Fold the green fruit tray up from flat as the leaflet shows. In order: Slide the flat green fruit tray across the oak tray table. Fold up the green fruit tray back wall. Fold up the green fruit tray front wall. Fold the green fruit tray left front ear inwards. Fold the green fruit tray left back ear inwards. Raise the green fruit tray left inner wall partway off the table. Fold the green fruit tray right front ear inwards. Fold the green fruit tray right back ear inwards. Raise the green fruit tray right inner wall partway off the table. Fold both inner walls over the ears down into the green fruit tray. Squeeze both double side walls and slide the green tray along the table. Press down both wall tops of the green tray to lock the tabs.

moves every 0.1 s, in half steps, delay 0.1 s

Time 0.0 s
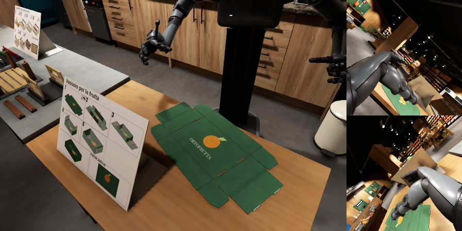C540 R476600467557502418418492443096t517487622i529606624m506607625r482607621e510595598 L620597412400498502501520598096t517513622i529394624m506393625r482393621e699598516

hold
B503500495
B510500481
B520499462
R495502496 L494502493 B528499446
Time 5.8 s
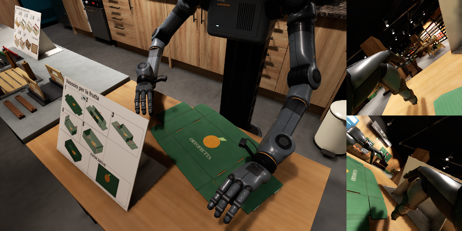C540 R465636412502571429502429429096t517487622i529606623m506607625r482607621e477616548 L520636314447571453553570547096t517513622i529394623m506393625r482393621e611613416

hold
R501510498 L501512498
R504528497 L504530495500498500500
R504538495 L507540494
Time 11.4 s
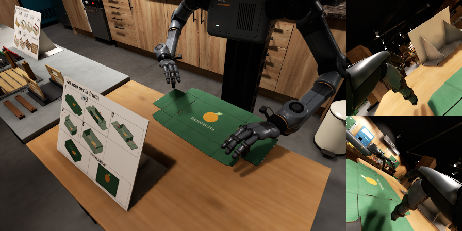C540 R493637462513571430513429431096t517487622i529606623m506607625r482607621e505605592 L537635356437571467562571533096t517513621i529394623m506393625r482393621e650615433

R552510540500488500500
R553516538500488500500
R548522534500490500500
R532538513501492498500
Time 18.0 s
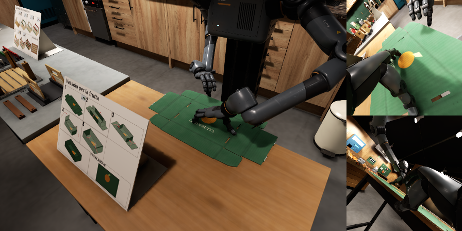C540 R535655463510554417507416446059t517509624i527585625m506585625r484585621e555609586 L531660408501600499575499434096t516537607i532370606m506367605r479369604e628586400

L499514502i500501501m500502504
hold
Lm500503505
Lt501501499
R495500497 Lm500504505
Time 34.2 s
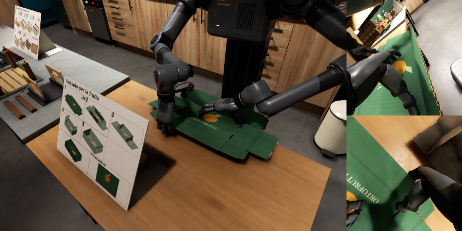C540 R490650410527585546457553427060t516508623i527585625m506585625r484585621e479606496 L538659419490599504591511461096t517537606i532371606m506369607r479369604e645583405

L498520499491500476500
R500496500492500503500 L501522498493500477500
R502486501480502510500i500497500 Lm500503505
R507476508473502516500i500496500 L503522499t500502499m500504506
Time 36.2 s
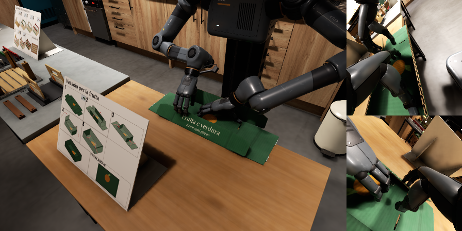C540 R505648429496600492447491416062t516508623i527586625m506587624r484585621e478618532 L538660420499600499592501460096t517537606i532371606m506367607r480369604e640580402

Ri499488500m500494500 Lm500513508
Li500499500m500514508
R505524504i499487500m500493501
hold
Lm500515508
Li500501500
Ri499488499m500494500 Lm500516508
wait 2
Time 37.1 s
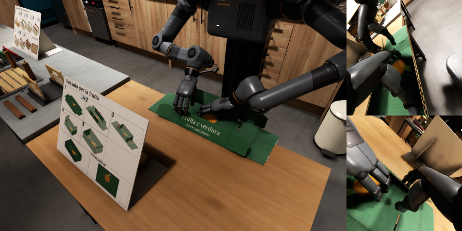C540 R505648428495600492447491416060t516508623i527585625m506585625r484585621e478618532 L537660420499600499592501460096t517537606i532370606m506367607r480369604e639580402

R501494516499490502500t500494500i499494500m500500501r499506500 Lm500516508
R495468529488482506500t500489500i500501501m500508500r499511500
R483464527483478508500t500484500i501508502m500516500r499513500 L508520497m500516508
R473476516481476508500t501484499i501514501m500520499r499513500 Lm500517508
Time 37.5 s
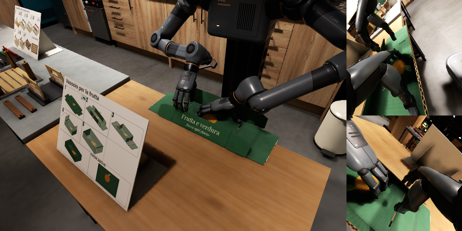C540 R504643432493599485455483412070t516501624i527585625m506590625r483593621e476617537 L537660420499600499592501460096t517537606i532370606m506368607r480369604e639580402

R466488506479474508500i501514499m500515499
R464494505480474506500i501512497m500508499r499507500
R462498506480474506500m500502500 L509522495m500516509
R458500505480472504500t500499500
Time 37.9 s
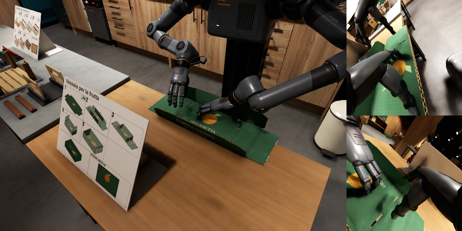C540 R497640434492594468474467409096t517488622i529603625m506607625r482605621e471608552 L537660420499600499592501460096t517537606i532370606m506369607r480369604e639580402

R454500503480472504500m500499500r500501500
R452500504479472501500
R449500505478472500500 Lm500517509
R445500505478472499500 Lt499500500
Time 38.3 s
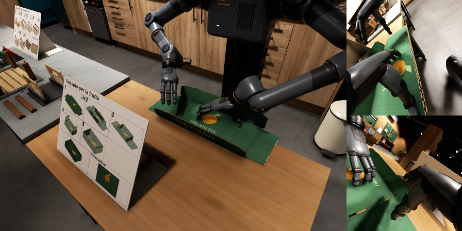C540 R488639434498588453494453412096t517487622i529605624m506606625r482606621e469599563 L537660420499600499592501460096t517537606i532370606m506368607r480369604e639580402

R445502500480472500500
R443502493480472500500
R444502482479472497500
R443500471478472494500
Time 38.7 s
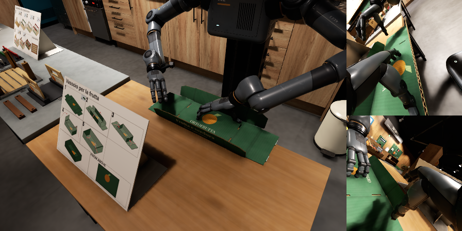C540 R476639434509580441512440421096t517487622i529605624m506606625r482606621e470598568 L537660420499600499592501460096t517537606i532370606m506369607r480369604e639580402

R444500458479472492500e486524440
R451500450481472493500
R465500444481472493500
R485504442481474493500
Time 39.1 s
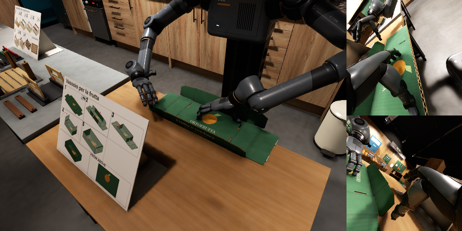C540 R466638425526569433524428435096t517487622i529605624m506606625r482606621e468602556 L537660420499600499592501460096t517537606i532370606m506369607r480369604e639580402

R519508449486478496500
R548508463493482497500
R555506497496490498500 Lm500517509
R548506529500496500500
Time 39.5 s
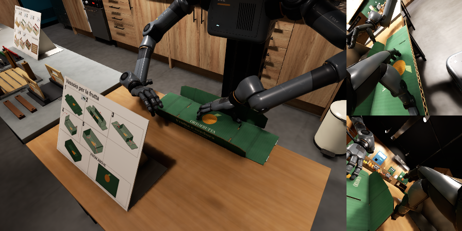C540 R472638416539562432531421447096t517487622i529605624m506606625r482606621e467607540 L537660420499600499592501460096t517537606i532370606m506369607r480369604e639580402

R546502544501496498500
R549496541501494498500
R553494529500492500500
R559494517500490500500
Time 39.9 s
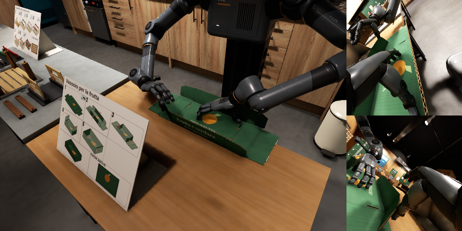C540 R483638425542562433533421448096t517488622i529605624m506606625r482606621e469607549 L537660420499600499592501460096t517537606i532370606m506369607r480369604e639580402

R562494500501490498500
R561496487501490498500
R556498471500490500500
R548502459500490500500
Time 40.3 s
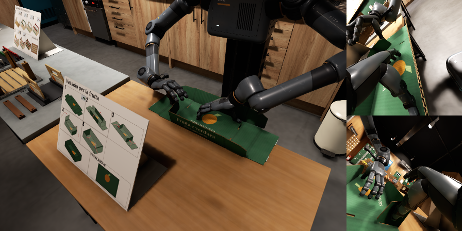C540 R496636425546562436537421451096t516487622i529605624m506606625r482606621e469607550 L537660420499600499592501460096t517537606i532370606m506369607r480369604e639580402

R536504451500492500500 Lt501500500
R527506448501492498500
R512504466t501501501
R502502487500498500500
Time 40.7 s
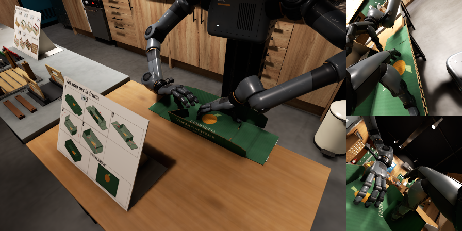C540 R504637415551561440539421453096t517487622i529605624m506606625r482606621e469609540 L537660420498600499592501460096t517537606i532370606m506369607r480369604e639580402

hold
R494502504t500502501
R477498535500506500500
R460494572500510500500
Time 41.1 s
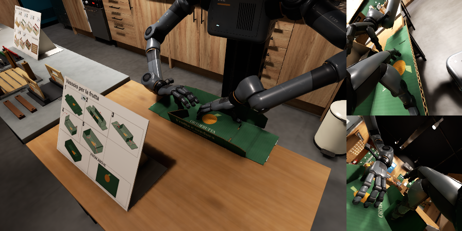C540 R503637416550561439540421453096t518488622i529605624m506606625r482606621e469609538 L537660420498600499592501460096t517537606i532370606m506369607r480369604e639580402

R455494591500512500500t499500500 Lt499500500
R456498594501514498500t499499500
R463502593501514498500
R471504595500514500500
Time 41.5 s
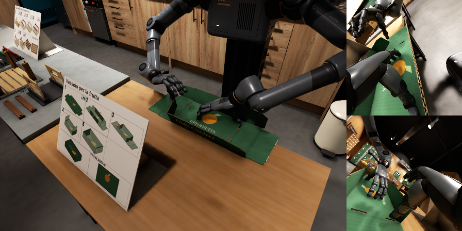C540 R493636436544562435535421449096t517489622i529605624m506606625r482606621e470604559 L537660420498600499592501460096t517537606i532370606m506369607r480369604e639580402

R491506593500512500500
R512506592501512498500
R534508587501512498500
R549508579500512500500e572478578
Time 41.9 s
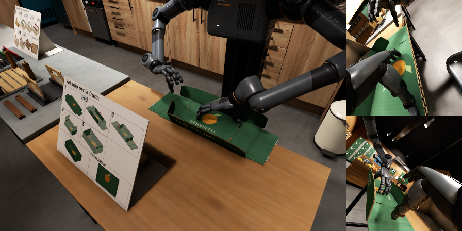C540 R493636457537562431529421446096t517488622i529605624m506606625r482606621e479597579 L537660420498600499592501460096t517537606i532370606m506369607r480369604e639580402

R559508563500510500500e575486566
R563508541500510500500e565494546
R558510499501508498500
R544510459501506498500
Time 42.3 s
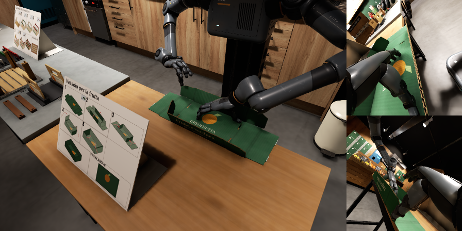C540 R506638469531562428525422443096t517488622i529605624m506606625r482606621e494594594 L537660420498600499592501460096t517537606i532370606m506369607r480369604e639580402

R510506436500500500500
R481502432500496500500
R469498430501492498500 L509522495
R472492429500490500500
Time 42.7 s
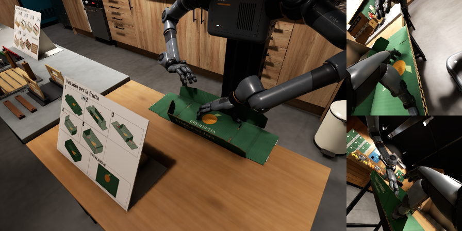C540 R507639456532562428525421444096t517488622i529605624m506606625r482606621e492602587 L537660420499600499592501460096t517537606i532370606m506369607r480369604e639580402

R487490425500490500500
R509492425500490500500
R532496433500490500500
R550498446500490500500
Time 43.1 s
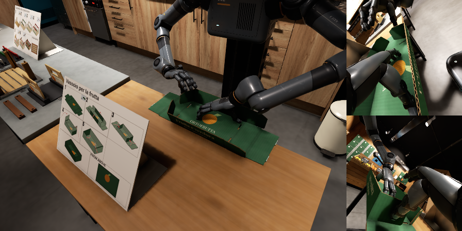C540 R507637441537561431529421446096t517487622i529605624m506606625r482606621e481607572 L537660420499600499592501460096t517537606i532370606m506369607r480369604e639580402

R559502464500492500500
R559504479500492500500
R537504491
R511502496t501502501
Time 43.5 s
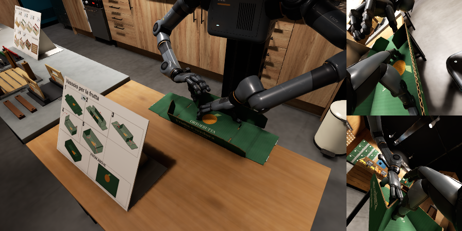C540 R519637435542562433533421448096t516487622i529605624m506606625r482606621e479611563 L537660420499600499592501460096t517537606i532370606m506369607r480369604e639580402

hold
R499502497
hold
hold
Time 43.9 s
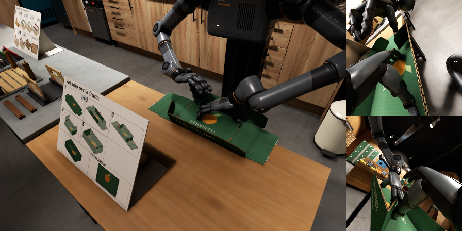C540 R520637435542562433533421448096t517488622i529605624m506606625r482606621e479612563 L537660420499600499592501460096t517537606i532370606m506369607r480369604e639580402

R498502495
hold
Lm500517508
Rt501500500
R499502497
hold
R479502501
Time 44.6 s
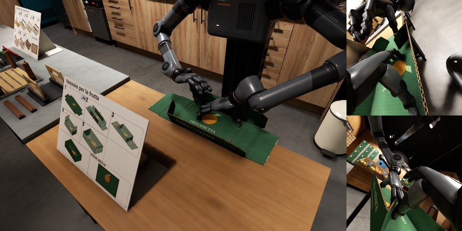C540 R520637434542562433533421448096t517488622i529605624m506606625r482606621e479612562 L537660420499600499592501460096t517537606i532370606m506369607r480369604e639580402

R440500509498504499500
R416500524498506499500
R416500542499508497500t500499500
R427498556497508496500 Lt501500500
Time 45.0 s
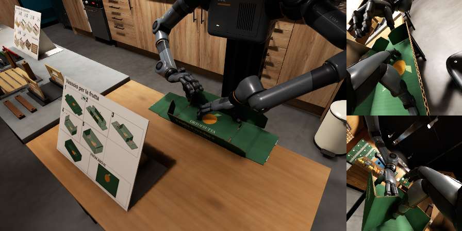C540 R509637437540561432531421448096t517488622i529605624m506606625r482606621e478609566 L537660420499600499592501460096t517537606i532370606m506369607r480369604e639580402

R434498569496506498500
R440500576496506498500
R448502577496508498500
R451504576495508497500
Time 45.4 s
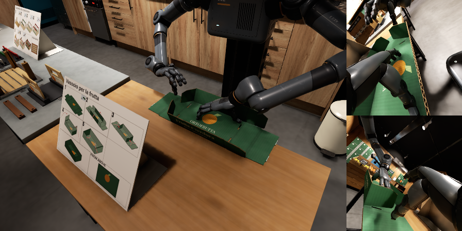C540 R494636452538558428527419448096t517488622i529605624m506606625r482606621e480601578 L537660420499600499592501460096t517537606i532370606m506369607r480369604e639580402

R453508575493510497500
R459522569493510497500
R468538553493508497500
R480556533493506497500
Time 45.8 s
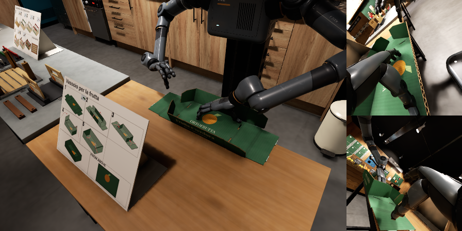C540 R484638468534554423522416451096t517487622i529605624m506606625r482606621e487595589 L537660420499600499592501460096t517537606i532370606m506369607r480369604e639580402

R497568507495504496500
R511548485
R528504469500500500500
R530466465
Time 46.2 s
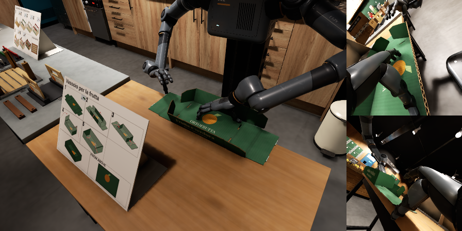C540 R483649472532550420518413454096t517487622i529605624m506606625r482606621e491602587 L537660420499600499592501460096t517537606i532370606m506369607r480369604e639580402

R523448471502498501500
R517436468502494501500
R519428456502490501500t500502501
R528426440504484502500t500504501
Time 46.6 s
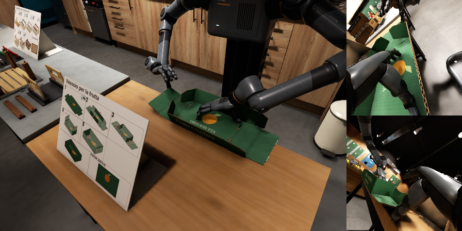C540 R488639466534551421520414453096t517485621i529605624m506606625r482606621e489599587 L537660420499600499592501460096t517537606i532370606m506369607r480369604e639580402

R539432432505480503500t500505502
R548444432505478503500
R558458432507474503500t500504502 Lm500516509
R562474439505470503500 Lt499500500
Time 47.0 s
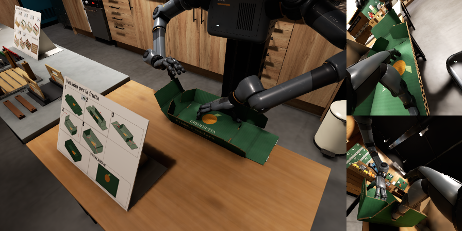C540 R497625453543555428529416454096t517487622i529605624m506606625r482606621e478596580 L537660420499600499592501460096t517537606i532370606m506369607r480369604e639580402

R557490450504466502500
R540500466502472501500
R517502484500486500500
Rt500499500
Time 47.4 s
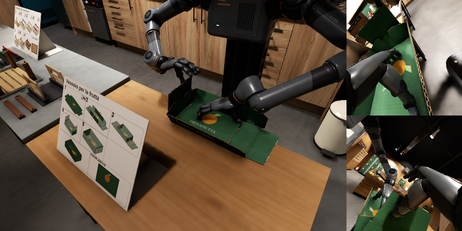C540 R509621443557558441540418458096t517490623i529605624m506606625r482606621e468596564 L537660420499600499592501460096t517537606i532370606m506368607r480369604e639580402

hold
R499502497
Lm500517508
R495478497505500504500 Lt500495504i499505505m500511508r501506505
